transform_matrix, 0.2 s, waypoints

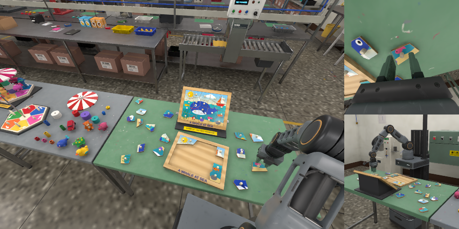R 495 -123 58, 0 0 -100, -17 -98 0, 34. Base. Camera 13 197 776, 63 26 -74, 38 -92 0
matrix: 0.985 -0.173 0.000 0.495 -0.173 -0.985 0.000 -0.123 0.000 0.000 -1.000 0.058; gripper: 0.034
base: 0.000 0.000 0.000

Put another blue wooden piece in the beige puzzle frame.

matrix: 0.985 -0.173 0.000 0.495 -0.173 -0.985 0.000 -0.122 0.000 0.000 -1.000 0.032
